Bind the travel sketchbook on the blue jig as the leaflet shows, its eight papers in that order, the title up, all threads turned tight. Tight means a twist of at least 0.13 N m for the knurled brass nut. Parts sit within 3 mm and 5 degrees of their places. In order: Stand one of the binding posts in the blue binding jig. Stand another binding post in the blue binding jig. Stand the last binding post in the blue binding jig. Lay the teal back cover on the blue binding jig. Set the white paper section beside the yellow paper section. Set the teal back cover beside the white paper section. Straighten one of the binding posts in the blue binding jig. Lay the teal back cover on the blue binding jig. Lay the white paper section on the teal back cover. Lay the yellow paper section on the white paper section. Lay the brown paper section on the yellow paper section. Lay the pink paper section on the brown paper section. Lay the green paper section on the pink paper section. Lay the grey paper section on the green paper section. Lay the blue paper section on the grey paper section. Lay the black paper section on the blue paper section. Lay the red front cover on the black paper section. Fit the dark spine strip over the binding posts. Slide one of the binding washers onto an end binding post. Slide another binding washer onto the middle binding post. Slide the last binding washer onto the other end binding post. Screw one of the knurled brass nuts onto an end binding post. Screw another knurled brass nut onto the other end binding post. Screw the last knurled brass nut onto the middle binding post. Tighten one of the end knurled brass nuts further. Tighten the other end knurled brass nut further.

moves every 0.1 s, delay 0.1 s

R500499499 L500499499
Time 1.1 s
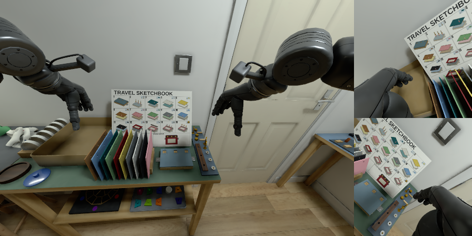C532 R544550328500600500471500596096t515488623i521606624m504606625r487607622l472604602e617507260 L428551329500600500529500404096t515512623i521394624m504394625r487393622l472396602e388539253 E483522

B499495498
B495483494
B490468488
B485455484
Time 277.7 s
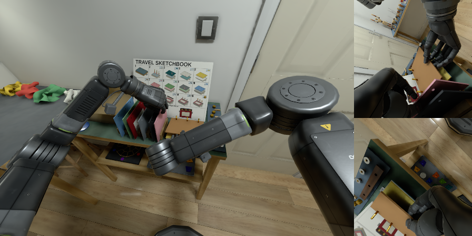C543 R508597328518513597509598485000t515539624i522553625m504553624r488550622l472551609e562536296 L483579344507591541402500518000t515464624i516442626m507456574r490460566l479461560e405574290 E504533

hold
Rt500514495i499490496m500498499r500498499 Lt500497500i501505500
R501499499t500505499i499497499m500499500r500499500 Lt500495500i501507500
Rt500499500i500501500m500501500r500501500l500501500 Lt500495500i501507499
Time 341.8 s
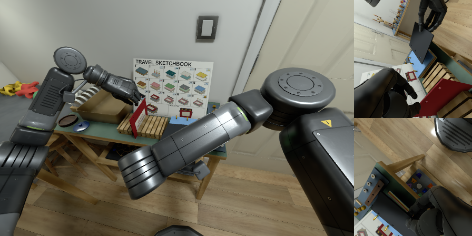C543 R505586310523521595516596475000t515540624i520554626m504553625r487550621l472550609e555532295 L455571349508591542402500518000t515464624i516442625m506456574r490460566l479460559e396571285 E504533

R502498507502500502500e502493498 L502499499
R503496520506501504500e506485496
R505495532508501504500e510485496
R507496535506501503500e512494498
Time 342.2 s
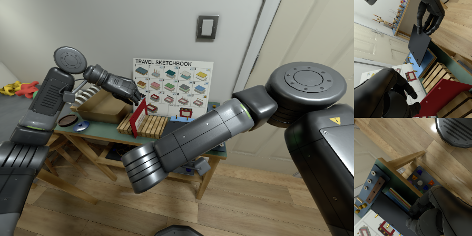C543 R505585314523517596513597480000t514540624i520554626m505553625r487551621l472550609e556529295 L455571349508591542402500518000t515464624i516442625m506456574r490460566l479460559e396571285 E504533

R507501532503500502500e513500500
R506504526e509505501
R504505517e505504501
R503504507
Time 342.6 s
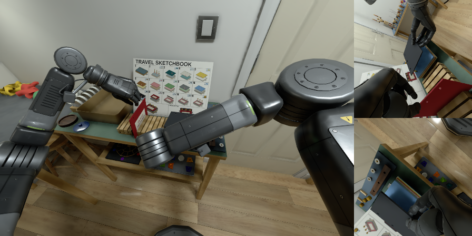C543 R507586326523514596510598483000t514540624i520554626m505553625r487551621l472550609e560528294 L455571349508591542402500518000t515464624i516442625m506456574r490460566l479460559e396571285 E504533

hold
hold
hold
R500502498
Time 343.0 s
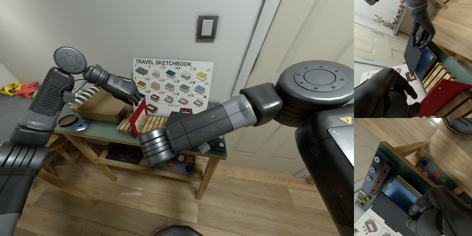C543 R508587327523514596510598483000t514540624i520554626m505553625r487551621l472550609e561529294 L455571349508591542402500518000t515464624i516442625m506456574r490460566l479460559e396571285 E504533

R500506498
R500508499
R501508499501500501500
R501507499t499518493i500484494m500499500
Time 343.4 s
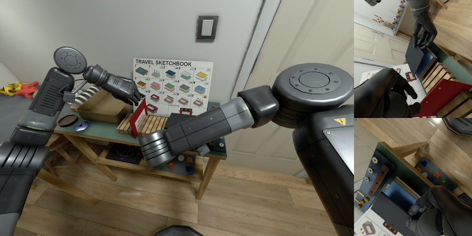C543 R508589327523514596510598483000t514540624i520554626m505553625r487551621l472550609e561530295 L455571349508591542402500518000t515464624i516442625m506456574r490460566l479460559e396571285 E504533

R501506499
R501504499
Ri497487494r501496498
hold
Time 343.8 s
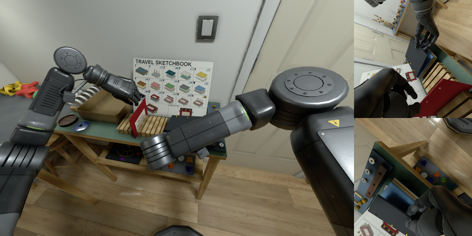C543 R508592327523513596510598484000t514539625i523552626m504554625r487552622l472550609e561532295 L455571349508591542402500518000t515464624i516442625m506456574r490460566l479460559e396571285 E504533

hold
hold
R500499499500500502500
R500499499501500503500t501519492i499486494
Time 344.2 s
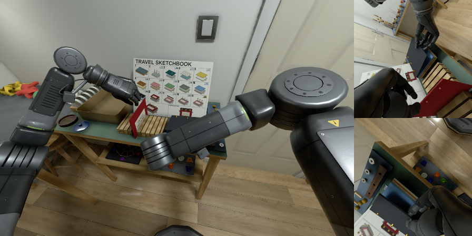C543 R508592327523513596510598484000t514540624i521553626m504554625r487552621l472550609e561532295 L455571349508591542402500518000t515464624i516442625m506456574r490460566l479460559e396571285 E504533

R500500499502500505500
R501500499502501505500
R501500499502501505500
R500499499501501505500
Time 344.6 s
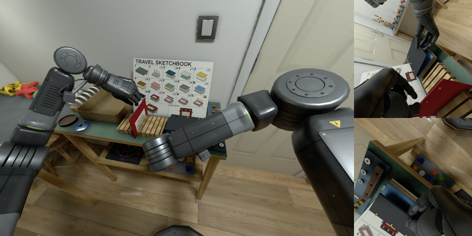C543 R507592327523513597504599486000t514540624i521553626m504554625r487552621l472550609e562532295 L455571349508591542402500518000t515464624i516442625m506456574r490460566l479460559e396571285 E504533

R500499499501500503500
hold
R501499498
hold
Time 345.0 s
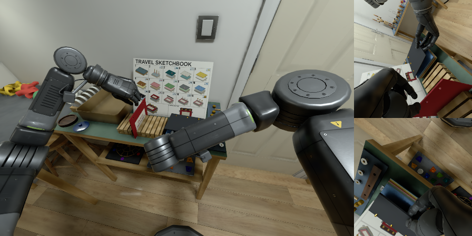C543 R507592327522513597500599487000t514540624i521553626m504554625r487552621l472550609e563533295 L455571349508591542402500518000t515464624i516442625m506456574r490460566l479460559e396571285 E504533

hold
hold
R501497500497499499500 L503508499
R502496500494498497500 L505518500
R502497500494498498500 L504524500
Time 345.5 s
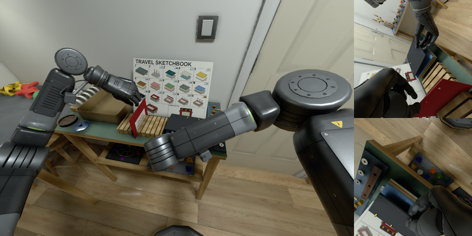C543 R507592327522515596501599484000t514540624i521553626m504554625r487552621l472550609e563533295 L456573349508591542402500518000t515464624i516442625m506456574r490460566l479460559e396572284 E504533

R501498500 L502520500
L501512499
hold
hold
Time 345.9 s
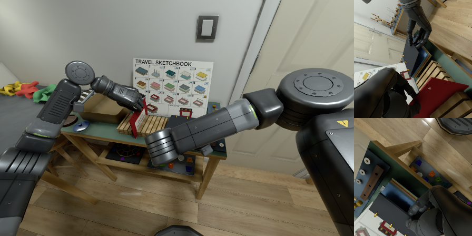C543 R508592328521519596503598480000t514540624i521553626m504554625r487552621l472550609e564532295 L456580349508591542402500518000t515464624i516442625m506456574r490460566l479460559e396576282 E504533

Rt501514495i499489496r501497499 Lt500499501i500502501
Rt500505499i500496499m500499500r500499500 Lt500497501i500504501
Rt500499500i500501500m500501500r500501500l500501500 Li500505500
Rt500499500i500501500m500502500r500501500l500502500 Lt500495500i501507499
Rt500499500i500502500m500502500r500502500l500503500 Lt501498499i501504499
